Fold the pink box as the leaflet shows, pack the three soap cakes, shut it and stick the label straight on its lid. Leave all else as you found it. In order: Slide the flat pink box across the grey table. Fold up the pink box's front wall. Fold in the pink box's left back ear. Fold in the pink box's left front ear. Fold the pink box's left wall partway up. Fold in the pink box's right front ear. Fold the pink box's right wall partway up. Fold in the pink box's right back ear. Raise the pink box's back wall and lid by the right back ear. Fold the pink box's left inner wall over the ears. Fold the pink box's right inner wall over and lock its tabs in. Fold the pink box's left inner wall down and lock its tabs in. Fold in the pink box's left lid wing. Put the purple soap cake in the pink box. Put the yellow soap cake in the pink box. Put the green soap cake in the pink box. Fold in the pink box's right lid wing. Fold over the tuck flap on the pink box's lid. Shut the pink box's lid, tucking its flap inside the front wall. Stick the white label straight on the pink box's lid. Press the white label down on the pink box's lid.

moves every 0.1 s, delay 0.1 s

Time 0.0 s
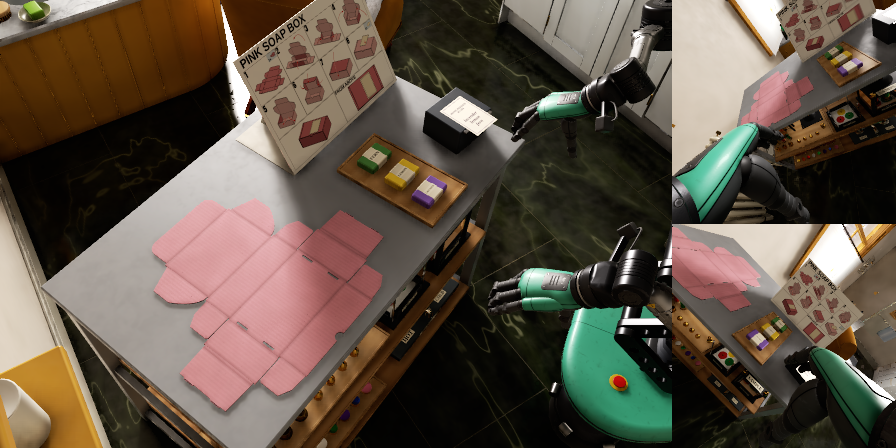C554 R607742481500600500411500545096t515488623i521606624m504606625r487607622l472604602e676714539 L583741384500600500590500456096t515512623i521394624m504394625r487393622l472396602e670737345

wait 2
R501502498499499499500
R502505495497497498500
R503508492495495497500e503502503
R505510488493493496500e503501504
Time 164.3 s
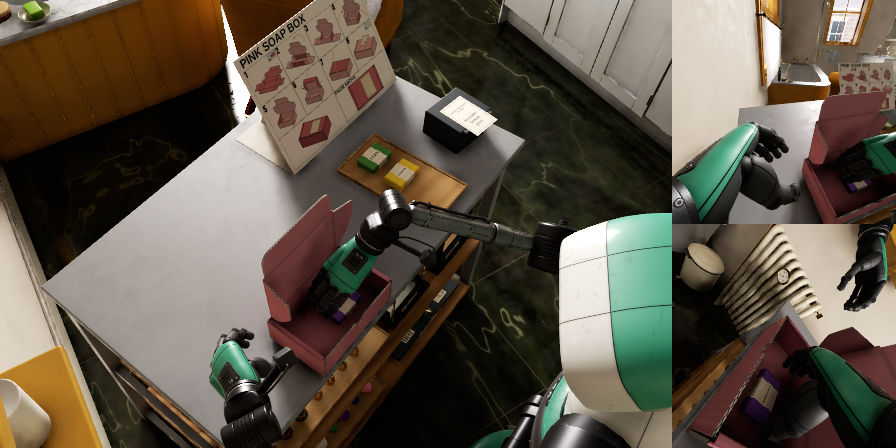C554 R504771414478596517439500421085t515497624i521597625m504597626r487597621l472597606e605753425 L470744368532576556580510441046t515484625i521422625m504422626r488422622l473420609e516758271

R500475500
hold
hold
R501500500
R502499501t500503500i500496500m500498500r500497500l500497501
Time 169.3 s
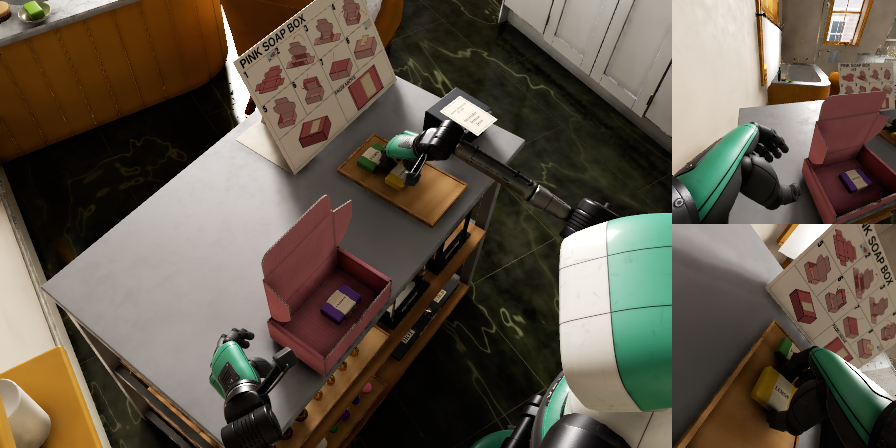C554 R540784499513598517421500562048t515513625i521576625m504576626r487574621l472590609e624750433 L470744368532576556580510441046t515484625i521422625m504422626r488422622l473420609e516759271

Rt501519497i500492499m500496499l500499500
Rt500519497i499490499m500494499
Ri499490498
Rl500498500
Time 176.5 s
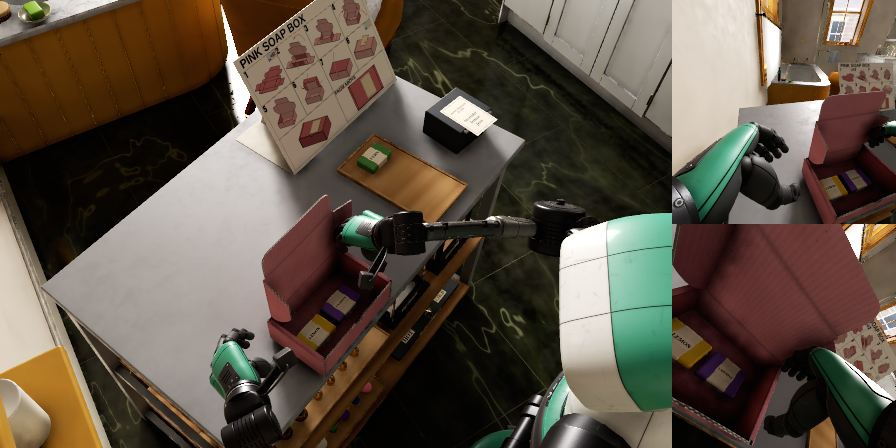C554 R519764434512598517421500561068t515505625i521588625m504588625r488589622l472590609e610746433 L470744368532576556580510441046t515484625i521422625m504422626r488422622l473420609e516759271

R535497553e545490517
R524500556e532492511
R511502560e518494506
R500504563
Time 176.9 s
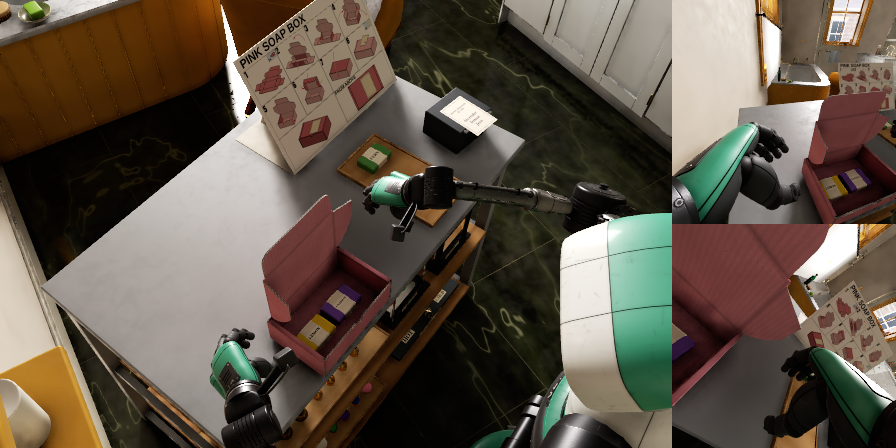C554 R530764458513598516421500561068t515505625i521588625m504588625r488589622l472590609e624742438 L470744368532576556580510441046t515484625i521422625m504422626r488422622l473420609e516759271

R495504565
R492505565
R492505565
R492505565
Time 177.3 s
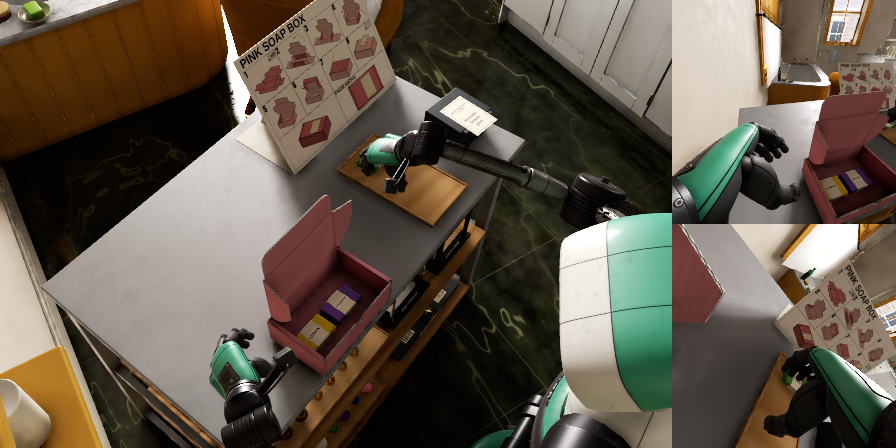C554 R528766482513598516421501561068t515505625i521588625m504588625r488589622l472590609e621740439 L470744368532576556580510441046t515484625i521422625m504422626r488422622l473420609e516758271

R491506563
R492509554
R494512542
R496513525
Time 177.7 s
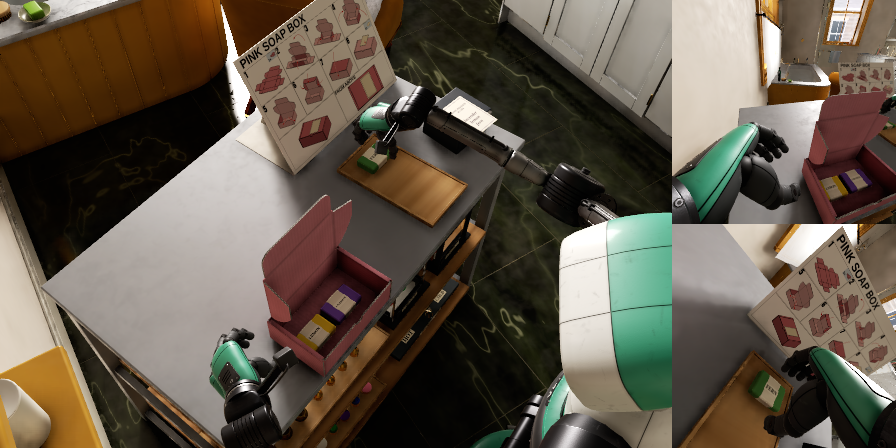C554 R525770509513598515421501561068t515505625i521588625m504588625r488589622l472590609e607732440 L470744368532576556580510441046t515484625i521422625m504422626r488422622l473420609e516758271

R498512510
R498507502
hold
R499499499
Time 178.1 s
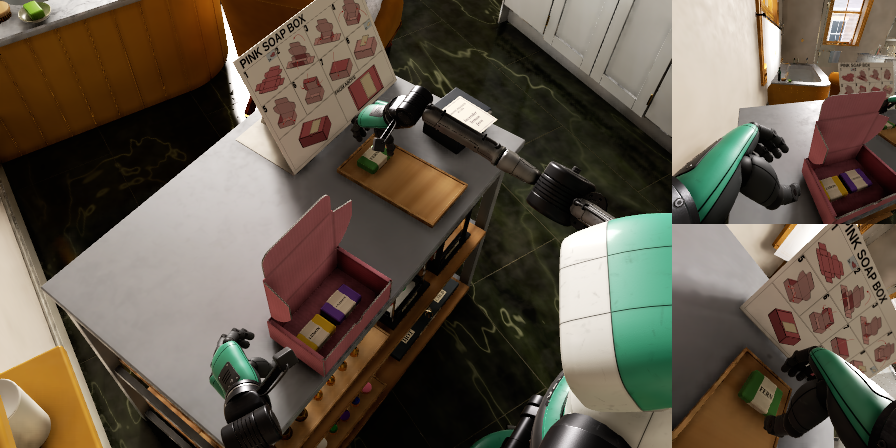C554 R525774512513598516421501561068t515505625i521588625m504588625r488589622l472590609e604731439 L470744368532576556580510441046t515484625i521422625m504422626r488422622l473420609e516758271

hold
R500501499
R500507500
R500513500
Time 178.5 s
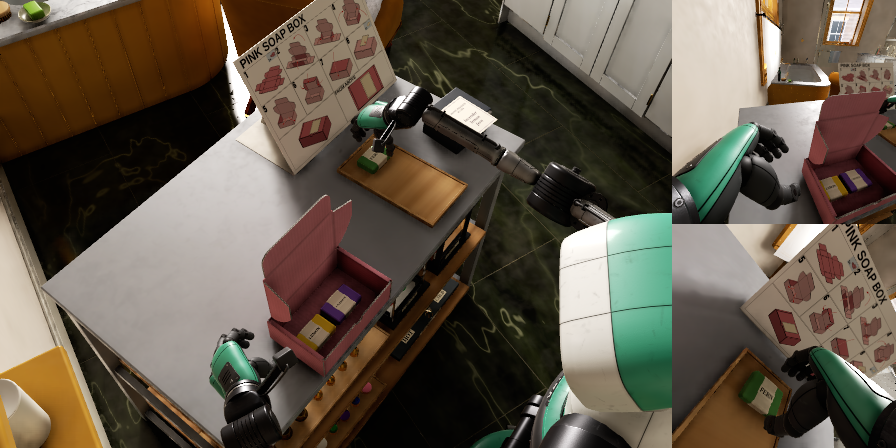C554 R524775512513598516421500561068t515505625i521588625m504588625r488589622l472590609e605732439 L470744368532576556580510441046t515484625i521422625m504422626r488422622l473420609e516758271

R500518500
R500519500
R500516499
R500512500
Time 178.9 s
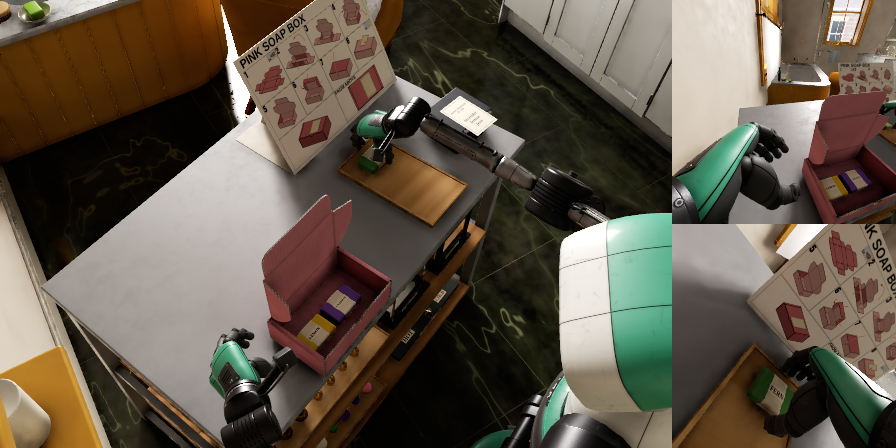C554 R524782512513598516421500561068t515505625i521588625m504588625r488589622l472590609e604734438 L470744368532576556580510441046t515484625i521422625m504422626r488422622l473420609e516758271

R500506500
hold
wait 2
Rt500504500i500495500m500495500r500495500l500496500
Rl500496500
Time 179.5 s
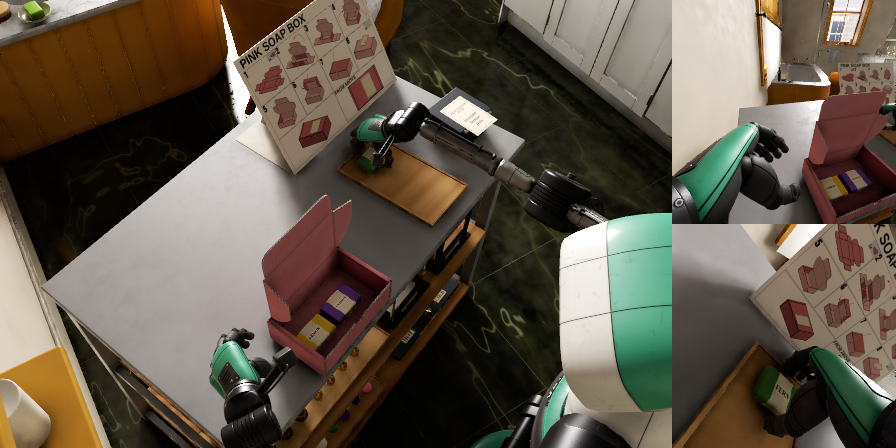C554 R524784512513598516421500561066t515506625i521587625m504588625r488588622l473589609e603734437 L470744368532576556580510441046t515484625i521422625m504422626r488422622l473420609e516758271

Rt500504500i500495500m500495500r500495500l500497500
Rt500504500i500495500m500495500r500495500l499501499
Rt500504500i500495500m500495500r500495500l499503498
Rt500504500i500495500m500495500r500495500l499505498
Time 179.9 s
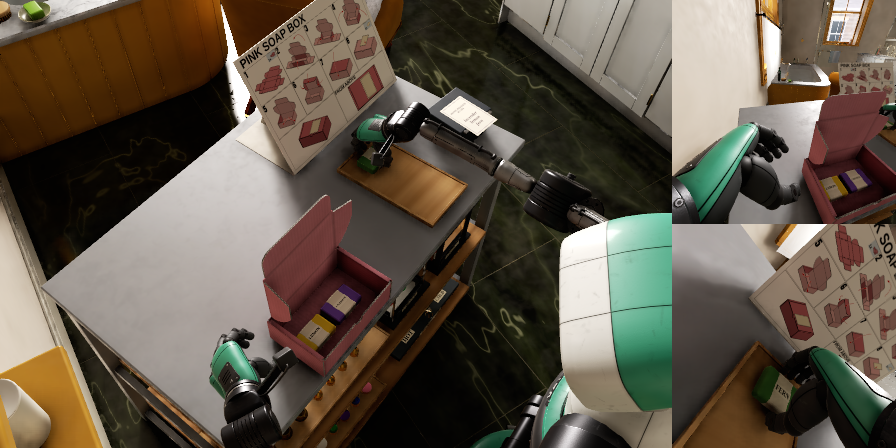C554 R524784512513598516421500561054t515511625i521580625m504581625r488581622l473582611e603734437 L470744368532576556580510441046t515484625i521422625m504422626r488422622l473420609e516758271

Rt500504500i500495500m500495500r500495500l499508498
Rt499504500i500495500m500495500r500495500
Rt499504500i500495500m500495500r500495500
Rt500501500i500499500m499500500r500495500l500503499
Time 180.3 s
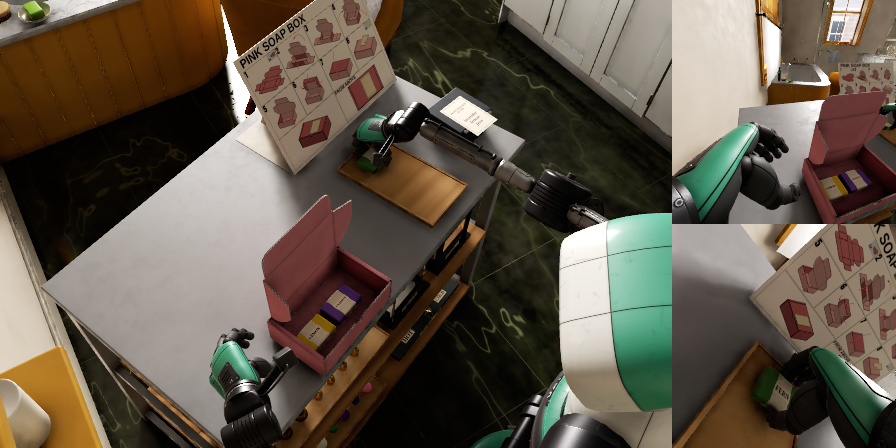C554 R524784512513598516421500561047t515513625i521576625m504576625r488575622l472590609e603734437 L470744368532576556580510441046t515484625i521422625m504422626r488422622l473420609e516758271

Rt501508499i500498499m500499499l500501500
Rt501515498i500495499m500498499
Rt501519497i500492499m500496499l500499500
Ri500491499r500497499
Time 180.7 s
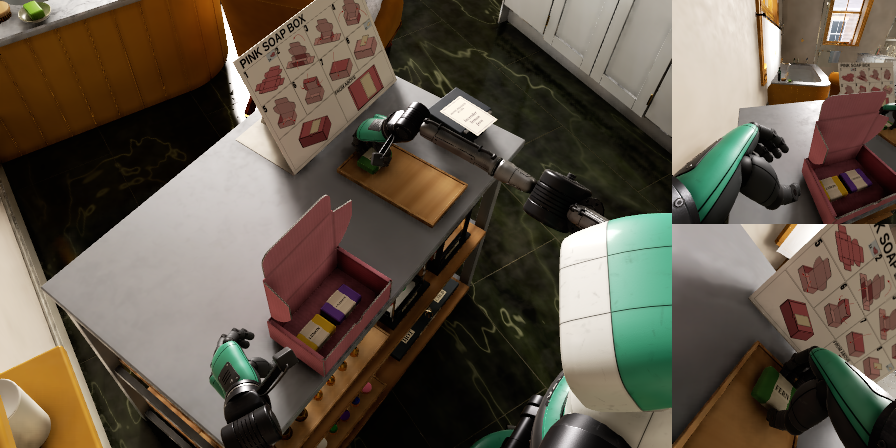C554 R524784512513598516421500561046t516515624i521576625m504576625r488573622l472590609e603734437 L470744368532576556580510441046t515484625i521422625m504422626r488422622l473420609e516758271

Ri500489498m500494499l500499500
Rt500517497l500498501
hold
Rr500498500
Ri500490499l500501500
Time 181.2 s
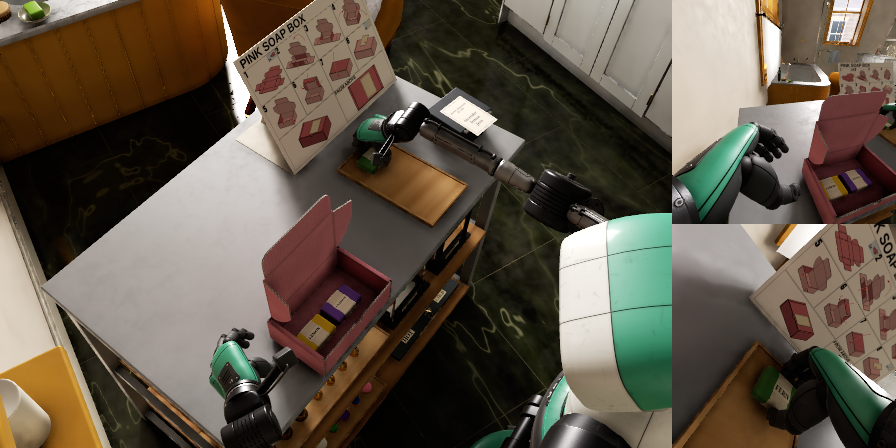C554 R524784512513598516421500561045t516515624i521575625m504575625r487573621l472588610e603734437 L470744368532576556580510441046t515484625i521422625m504422626r488422622l473420609e516758271

hold
R500491500
R500477500
R500466500
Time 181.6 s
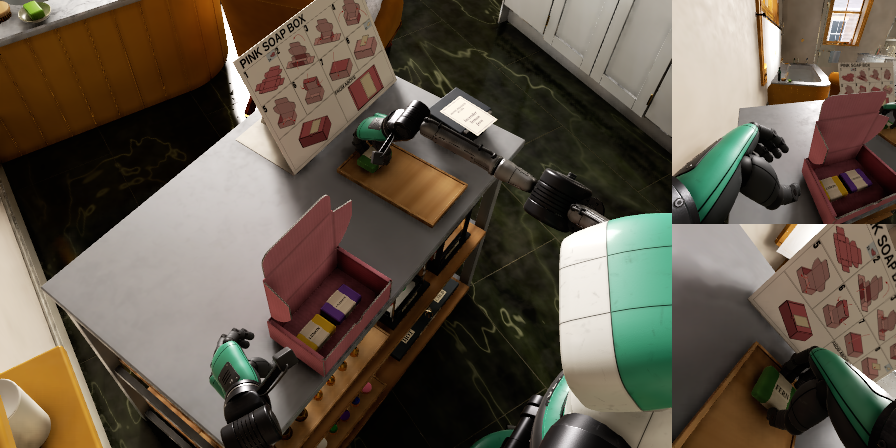C554 R524780512513598516421500561045t516516624i521576626m504576625r487572622l472588610e604733438 L470744368532576556580510441046t515484625i521422625m504422626r488422622l473420609e516759271

R501464499
R501473499
R500487500
hold
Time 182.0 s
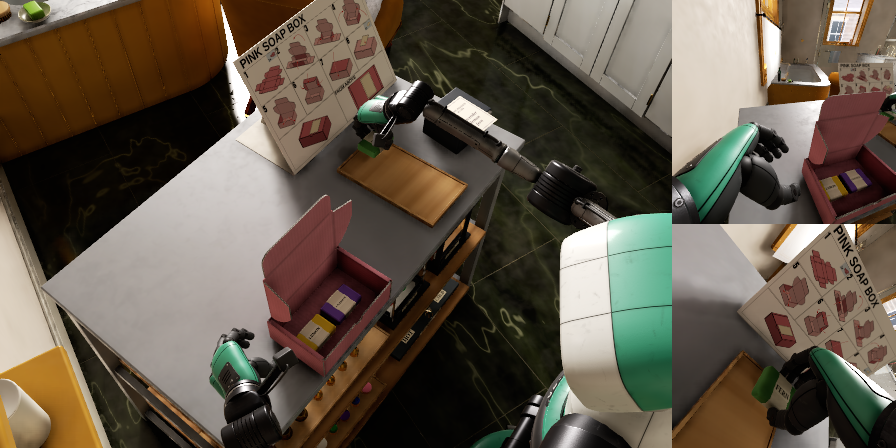C554 R524769512513598517421500561045t516516624i521576626m504576625r487572621l472588610e605730440 L470744368532576556580510441046t515484625i521422625m504422626r488422622l473420609e516758271

hold
hold
R501498488
R503497474e521511503
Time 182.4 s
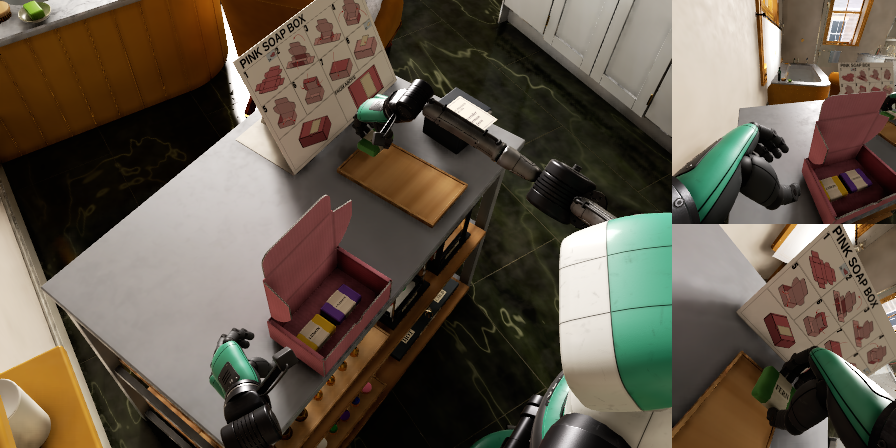C554 R524769510513598516421500561045t516516624i521576626m504576625r487572621l472588610e606731440 L470744368532576556580510441046t515484625i521422625m504422626r488422622l473420609e516758271

R506495457
R508494443
R508493435
R508493433
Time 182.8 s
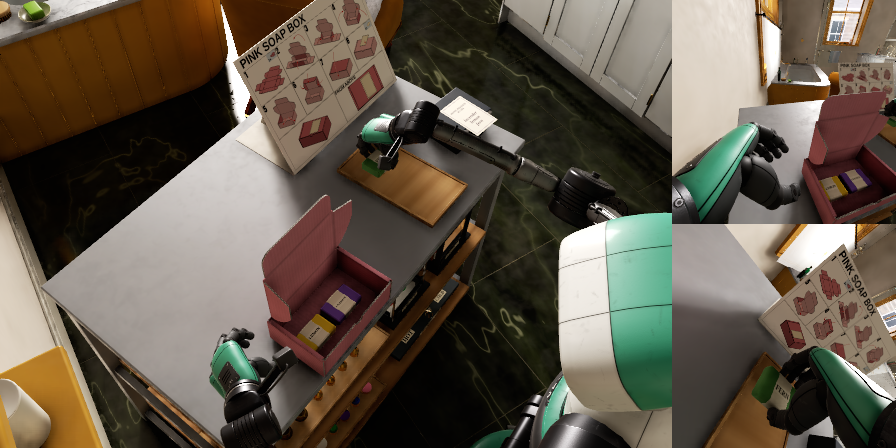C554 R527767492513598517421500561045t516516624i521576626m504576626r487571621l472588610e616737440 L470744368532576556580510441046t515484625i521422625m504422626r488422622l473420609e516759271

R508494432
R508494433
R505494434
R499494435
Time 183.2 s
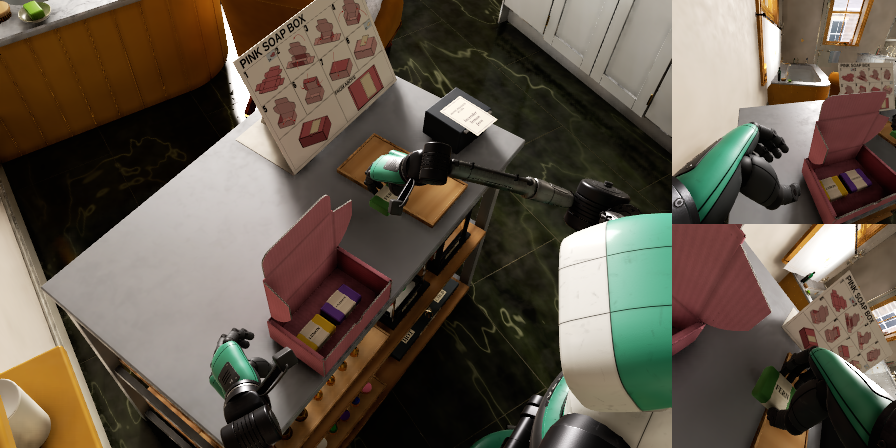C554 R530764460512598517421499561045t516516624i521576626m504576626r487571621l472588610e624743438 L470744368532576556580510441046t515484625i521422625m504422626r488422622l473420609e516759271

R486496438e476508491
R473499442e462507488
R464500445
R460500446
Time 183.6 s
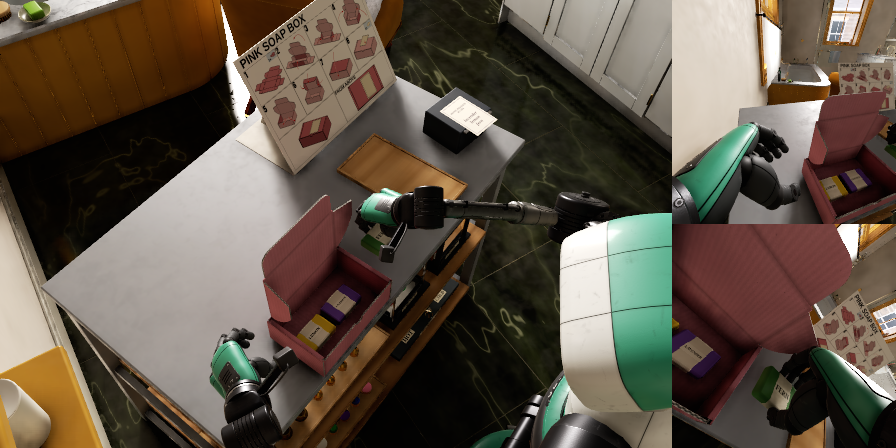C554 R520764435513598517421500561045t516516624i521576626m504576626r487571621l472588610e610747432 L470744368532576556580510441046t515484625i521422625m504422626r488422622l473420609e516759271

R458499447
R459501448
R463505452
R469511459e469497475
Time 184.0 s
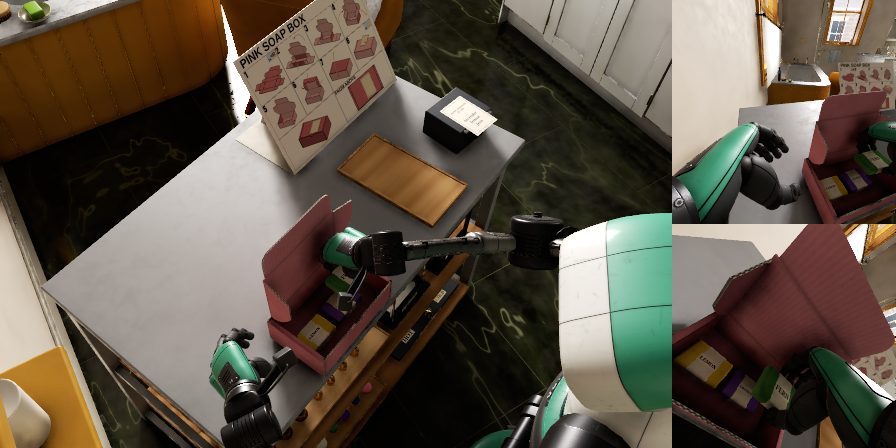C554 R504764416513598517421500561045t516516624i521576626m504576626r487571621l472588610e594747424 L470744368532576556580510441046t515484625i521422625m504422626r488422622l473420609e516759271

R480522474
R490530488
R498530497
R500523500
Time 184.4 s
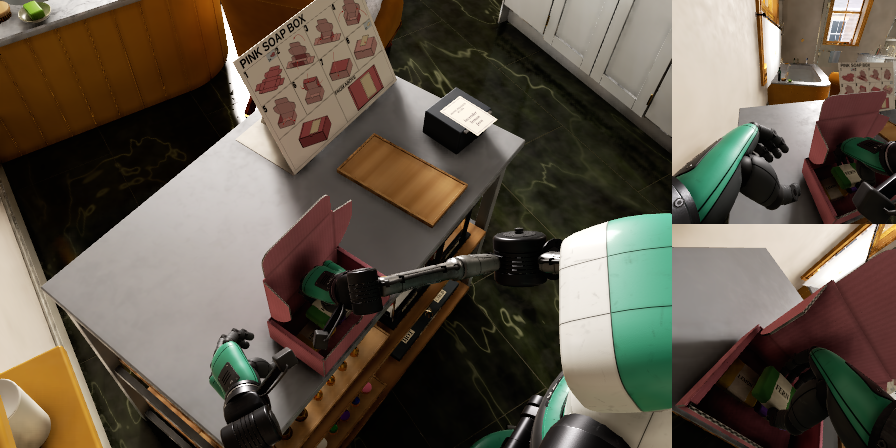C554 R496774406513598517421500561045t516516624i521576626m504576626r487571621l472588610e586748415 L470744368532576556580510441046t515484625i521422625m504422626r488422622l473420609e516758271

R501515500
R500508500
Rt499517497i499489498m500493498r501499500
R501502500
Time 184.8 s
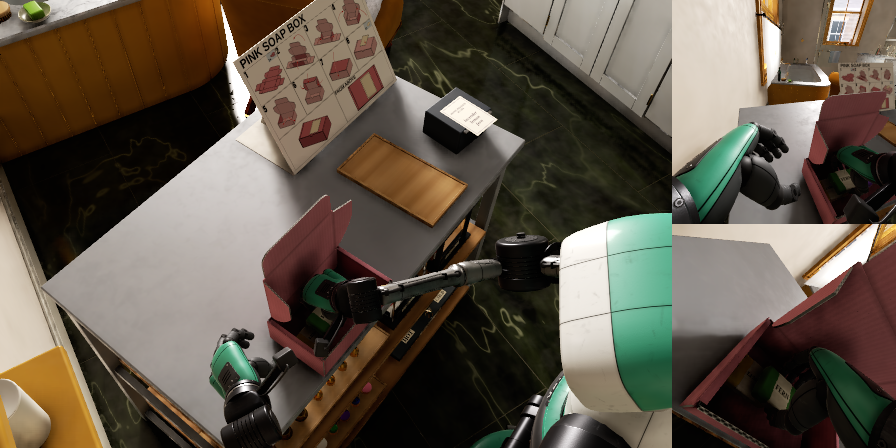C554 R496780406513598517421500561045t516516624i521576626m504576625r487571621l472588610e587750414 L470744368532576556580510441046t515484625i521422625m504422626r488422622l473420609e516758271

hold
hold
R500500500
hold
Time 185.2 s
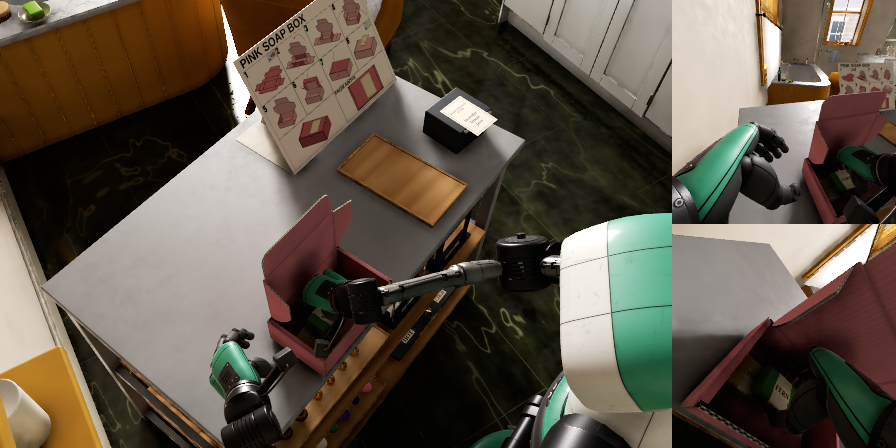C554 R496780406513598517421500561045t515516624i521576626m504576625r488571621l472588610e587750414 L470744368532576556580510441046t515484625i521422625m504422626r488422622l473420609e516758271

hold
hold
R500499500
hold
R500500500
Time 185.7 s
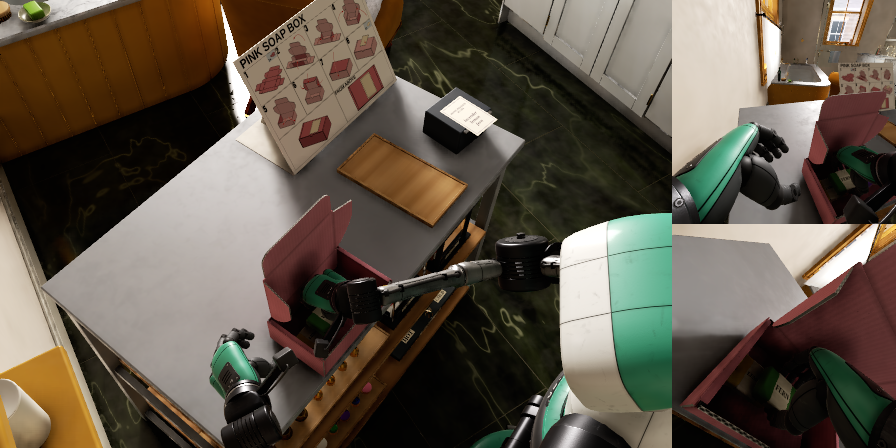C554 R496780406513598517421500561045t515516624i521576626m504576625r488571621l472588610e587750414 L470744368532576556580510441046t515484625i521422625m504422626r488422622l473420609e516759271

hold
Rt500516497
R500500500500500500500t500508499i500495499m500497499 Lt500506500i500495500m500494500r500494500l500494500
Rt500499500i500501500m500501500r500501500l500501500 Lt500511500i500489500m500489500r500488500l500491500
Lt500516500i500484500m500484500r500484500l500488498
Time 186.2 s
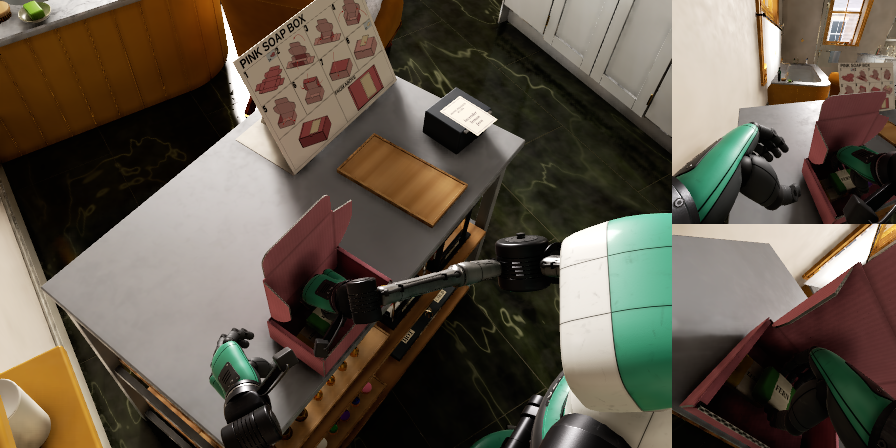C554 R496780406513598517421500561046t515515624i521576625m504576625r488571621l472588610e587750414 L470744368532576556580510441052t515486625i521420625m504420626r488419622l473417609e516758271

Rt500499500i500502500m500502500r500503500l500502499 Lt500518500i500483500m500483500r500483500l500488496
Rt500498500i500502500m500502500r500503500l500502499 Lt500518498i500486500m500482500r500483499l500489495
Rt500497500i500503500m500503500r500504500l500504499 Lt500513498i500491500
Rt500492500i500509500m500509500r500514500l500508497 Li500494498m500493499r500493499
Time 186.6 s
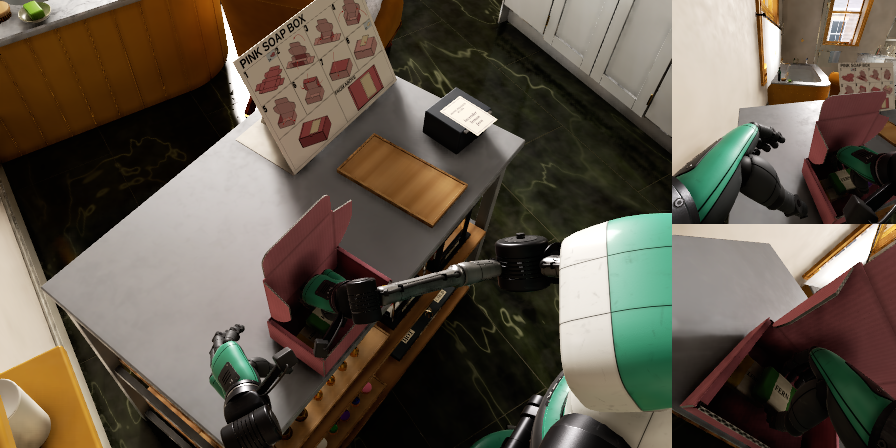C554 R496780406513598517421500561051t515513624i521578626m504578626r488574621l472590609e587750414 L470744368532576556580510441094t515508624i521399625m504398626r487398622l473404607e516758271

Rt500494500 Lr500497500l499494497
Rt500496500l500504499 Ll499494497
Rl500499500 Ll499494497
hold
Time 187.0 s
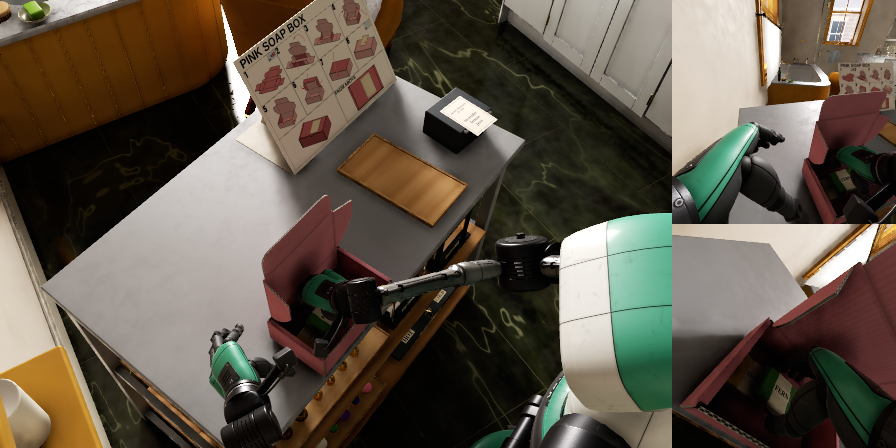C554 R496780406513598517421500561065t515506624i521587626m504586625r488587621l472596607e587750414 L470744368532576556580510441096t515512623i521399626m504394625r487393621l473397603e516758271

Rl500498501
Rl500499500
Rl500499500
Rl500498501
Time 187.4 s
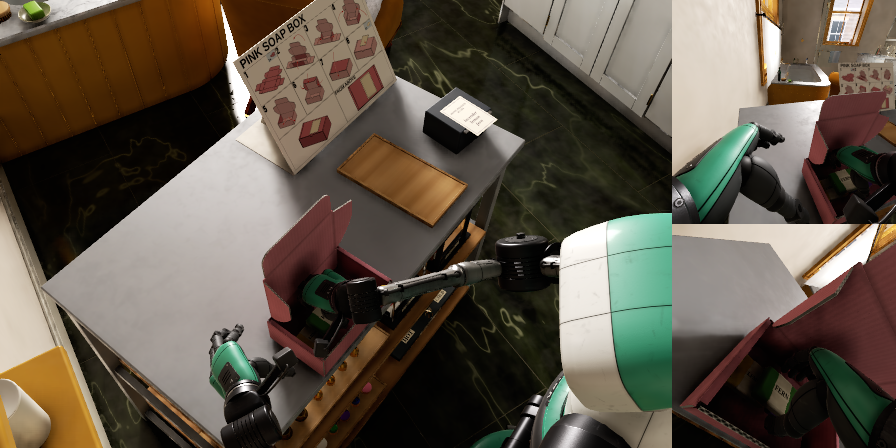C554 R496780406513598517421500561065t515506624i521587626m504587625r488587621l473592608e587750414 L470744368532576556580510441096t515512623i521399626m504394625r487393621l472396602e516758271

Rl500498501
R501499500
R501496500
R502485502499500500500 L501500500500501501500
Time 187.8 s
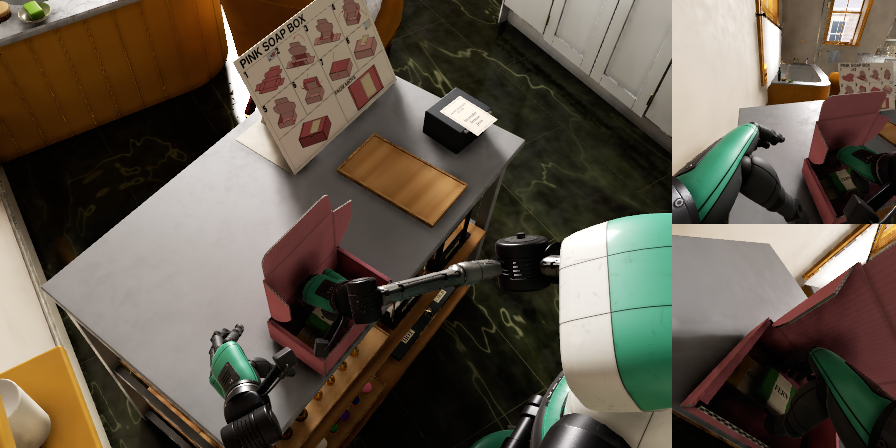C554 R497779406513598517421500561065t515506624i521587626m504587625r488587621l473590609e587750414 L470744368532576556580510441096t515512623i521399626m504394625r487393621l472396602e516758271

R504469504498500501500 L501501499500503502500
R510464513493500503500 L503506498501509505500
R519470524487499506500 L505511497502516510500
R528480534482499508500 L506515497502522515500
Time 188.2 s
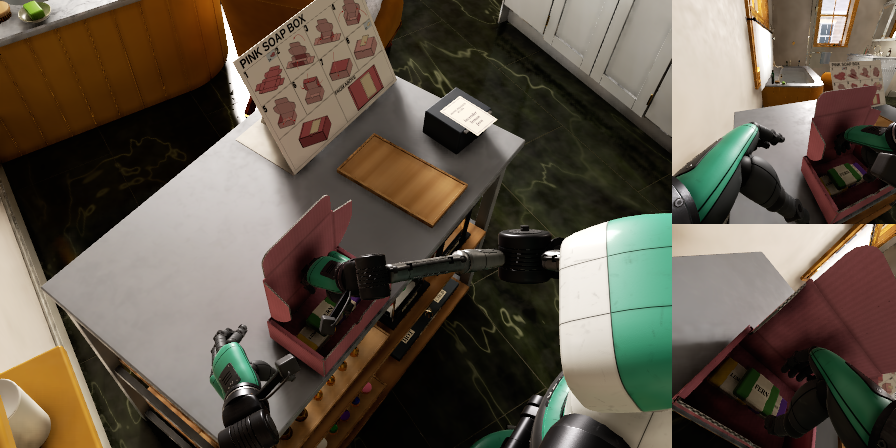C554 R501767411508599507420502560066t515506624i521587626m504587625r488587621l473590609e592749419 L471746367533578553571517431096t515512623i521399626m504394625r487393621l472396602e517759269

R533487539479498509500 L508518496503526517500
R534490542478498509500e551508520 L509520495503528518500
R534491542477498509500 L508520495503529519500
R534492542477499510500 L508520495503529519500
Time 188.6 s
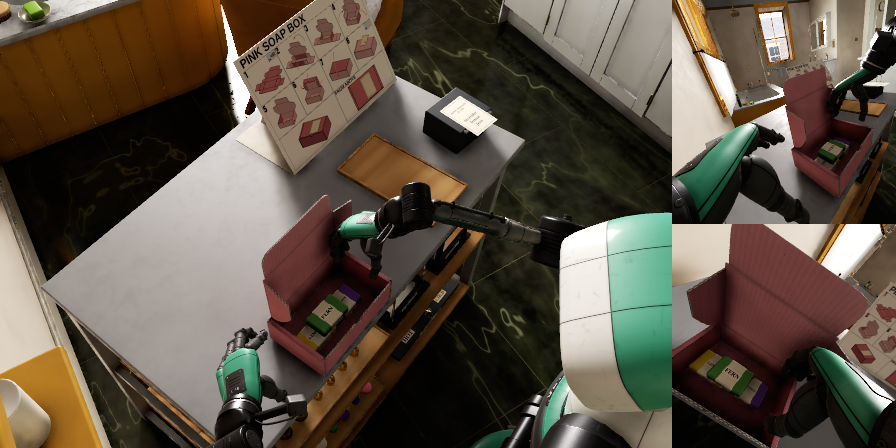C554 R515762427495597475418510556066t515506624i521587626m504587625r488587621l473590609e612753428 L474755365531585543531534411096t515513623i521399626m504394625r487393621l472396602e518759268

R534492541477499510500 L509520495503529519500
R526492542477498510500 L509519497503529519500
R512492543477498510500 L508518502503528519500
R492493544476499510500 L507517509503527518500
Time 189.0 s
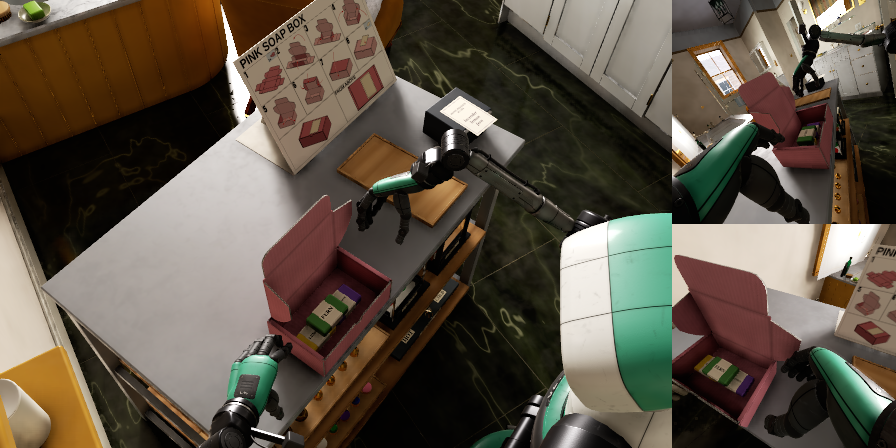C554 R525758444482581444415515550066t515506624i521587626m504587625r488587621l473590609e624754429 L478763364522591536482540410096t515513623i521399626m504394625r487393621l472396602e515758271

R472493543476499510500 L506515514502525516500
R461495537480500510500 L504514515502520513500
R460498529487502509500 L503514512502515510500
R463500521494504507500 L503513507501509506500
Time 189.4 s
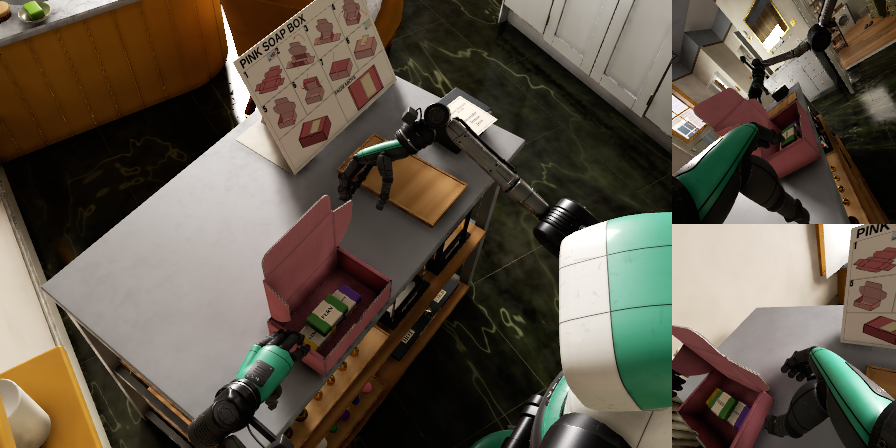C554 R511755459472557423412516545066t515506624i521587626m504587625r488587621l473590609e606746431 L480770370515593534448536423096t515513623i521399626m504394625r487393621l472396602e512756279

R467501515500506505500 L502512503
R472502510503507503500 L501510501
R479502506504506501500 L500508500500500500500
R487501503503503501500 L500505500
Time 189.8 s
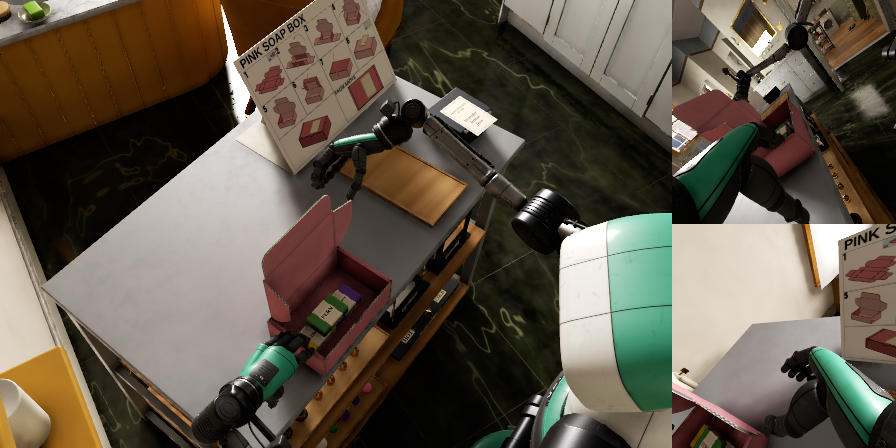C554 R499756464463555425415512551066t515506624i521587626m504587625r488587621l473590609e599741431 L480774371514593533445535424096t515513623i521399626m504394625r487393621l472396602e512757280

hold
Li500495498
R499500500500501500500 Li500495498
R499500500 Li500494498
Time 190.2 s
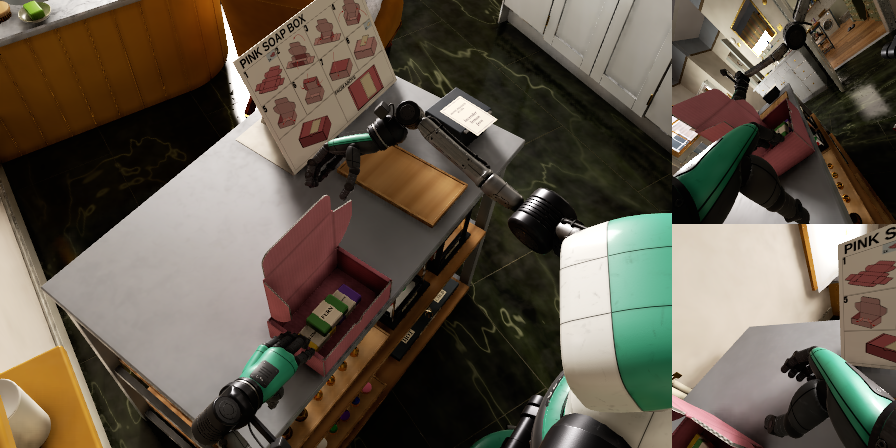C554 R497756465461556427416510553066t515506624i521587626m504587625r488587621l473590609e597740430 L480775370514593534445535424096t515512623i521397625m504394625r487393621l472396602e512757280

Li500494498
Li500494498
Li500498499
L500501500i500502500
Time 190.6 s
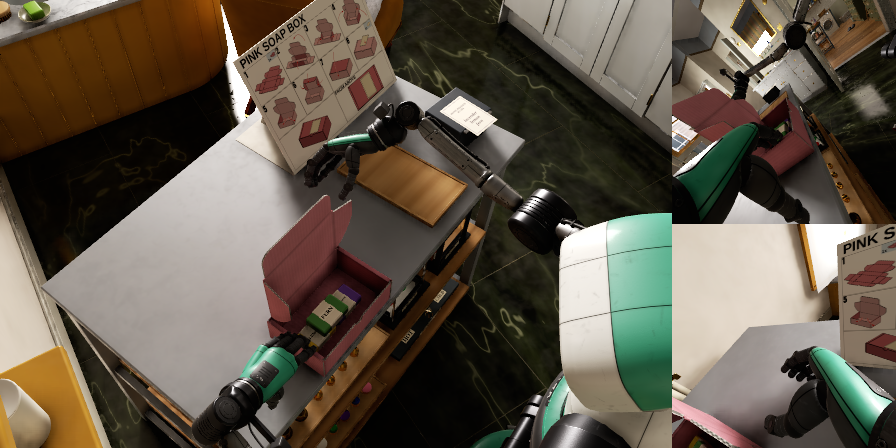C554 R497756465461556427416510553066t515506624i521587626m504587625r488587621l473590609e597741430 L480775371514593533445535424096t515513623i521392623m504394625r487393621l472396602e512757280

L500504499
L500506499
L500508500m500500501
R500500500 L500510500i501501500
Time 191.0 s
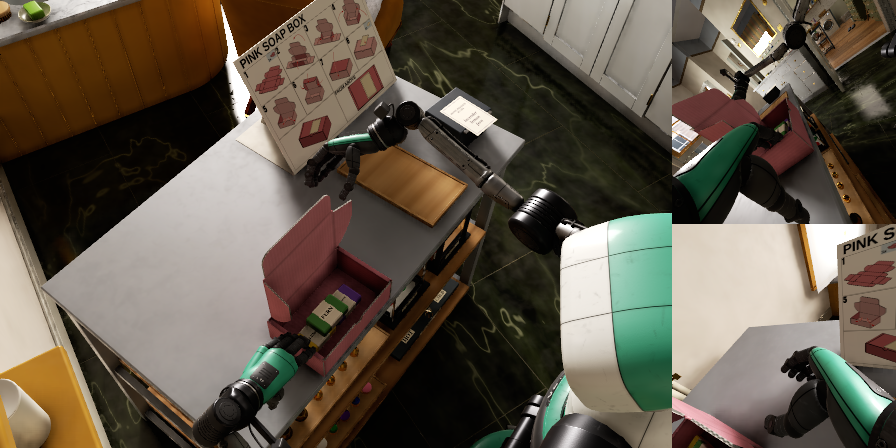C554 R497756465461556427416510553066t515506624i521587626m504587625r488587621l473590609e597740430 L480776371514593534445536425096t515513623i520393624m504393625r487393621l472396602e513757280

L500510500
L500511500m501502501
L500512500i501504501m501503501
L501512500m501504502
